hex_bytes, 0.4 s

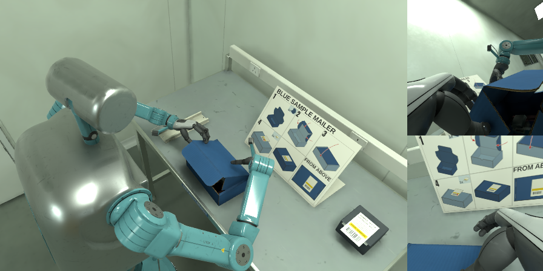R 158 971 777, -58 63 51, 81 49 31, 86, tips 15 -4 124, 21 98 125, 4 97 125. L -11 976 886, 59 63 -51, -72 69 2, 36, tips 15 -21 124, 21 -73 126, 4 -72 125. Base. Camera 1093, 0 72 69, 100 0 0

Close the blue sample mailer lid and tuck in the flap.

78082C91E8968069C91AD8008008008008008008008008007A480373F7C47F56F1A38800800800800800800800800800800800800
